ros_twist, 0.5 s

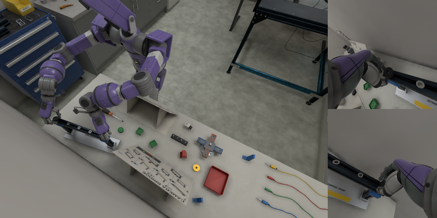R 654 -147 208, 0 0 -100, 99 12 0, 21, tips 16 30 124, 23 65 125, 6 67 126, -10 43 56. L 584 162 207, 0 2 -100, -52 -85 -2, 27, tips 15 -28 125, 24 -70 126, 6 -69 126, -10 -40 66. Base. Camera 725 619 1063, -45 -25 -85, -50 87 1

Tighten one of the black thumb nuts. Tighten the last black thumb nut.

right_twist: {linear: {x: 0.000, y: 0.000, z: 0.000}, angular: {x: 0.00, y: 0.00, z: 0.00}}
right_gripper: {position: 0.022}
right_thumb: {thumb_x: 0.008, thumb_y: -0.010, thumb_z: 0.002}
right_index: {index_x: 0.000, index_y: 0.003, index_z: 0.000}
right_middle: {middle_x: 0.001, middle_y: 0.018, middle_z: 0.005}
right_ring: {ring_x: 0.000, ring_y: 0.000, ring_z: 0.000}
left_twist: {linear: {x: 0.000, y: 0.000, z: 0.001}, angular: {x: 0.00, y: 0.00, z: 0.00}}
left_gripper: {position: 0.039}
left_thumb: {thumb_x: 0.001, thumb_y: 0.020, thumb_z: 0.000}
left_index: {index_x: 0.002, index_y: -0.020, index_z: 0.000}
left_middle: {middle_x: 0.000, middle_y: -0.018, middle_z: -0.001}
left_ring: {ring_x: 0.000, ring_y: 0.000, ring_z: 0.000}
cmd_vel: {linear: {x: 0.000, y: 0.000}, angular: {z: 0.000}}
